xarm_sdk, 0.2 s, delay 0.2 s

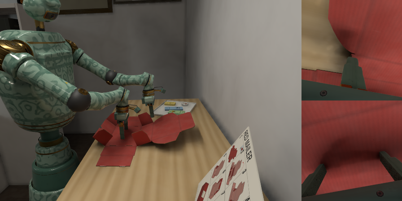R 422 5 15, 0 0 -100, 3 -100 0, 107. L 569 111 71, 12 -5 -99, 1 -100 5, 0. Base. Camera 657 -991 490, -8 96 -29, 100 7 -3
right.set_servo_cartesian([421.6, 4.8, 14.8, 179.8, 0.2, 1.8])
right.set_gripper_position(831)
left.set_servo_cartesian([569.0, 111.3, 71.3, 177.3, -6.6, 1.1])
left.set_gripper_position(0)
base.move(0.0, 0.0, 0.0)

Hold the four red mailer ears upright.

right.set_servo_cartesian([423.1, 4.0, 0.4, 176.7, 0.0, 0.8])
right.set_gripper_position(846)
left.set_servo_cartesian([523.5, 111.2, 91.3, 174.9, -13.6, 2.0])
base.move(-0.1, 0.1, 0.0)
